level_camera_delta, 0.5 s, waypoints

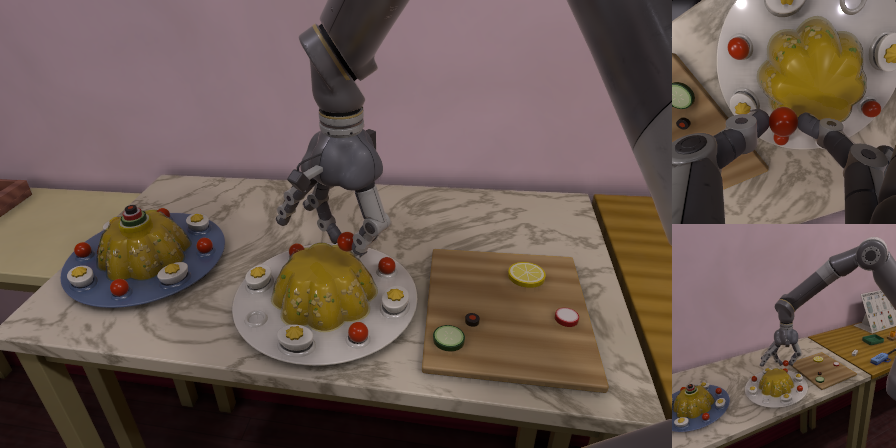R -15 447 677, -2 100 2, -73 -3 68, 27, tips 0 -27 176, 30 111 167, 0 23 178, -30 111 168. Base. Camera 592, -4 53 85, 100 7 0

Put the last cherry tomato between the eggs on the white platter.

R390520480501500501485t500503500i500500500m500496499r500505496 B500500500
